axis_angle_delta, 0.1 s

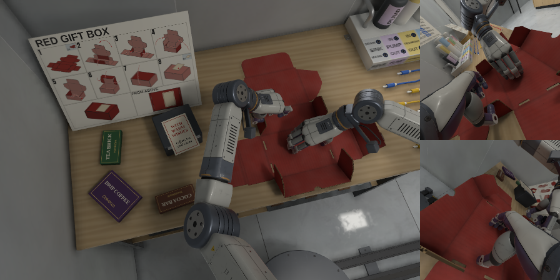R 511 -36 16, 1 1 -100, -2 100 1, 81, tips 16 -2 124, 20 92 125, 3 95 125, -13 95 121, -28 95 107. L 609 65 59, 1 -14 -99, -2 99 -14, 24, tips 14 -21 105, 16 -77 107, 6 -44 74, -10 -40 66, -21 -39 59. Base. Camera 250 339 921, 36 -9 -93, -23 -97 0

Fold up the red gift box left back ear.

right position: -0.2 -0.3 -1.7; rotation: -0.69 0.66 0.29 1.3; gripper: 7.9; thumb: 0.0 0.2 0.0; index: 0.1 0.1 0.0; middle: 0.1 -0.1 0.1; ring: 0.0 0.0 0.0; little: 0.0 0.2 -0.1
left position: 0.3 -2.1 -0.4; rotation: -1.00 0.01 0.00 11.3; gripper: 2.7; thumb: 0.0 0.4 0.1; index: 0.0 0.0 0.0; middle: 0.0 0.0 -0.1; ring: 0.0 0.0 0.0; little: 0.0 0.0 0.0
base: 0.0 0.0 0.0
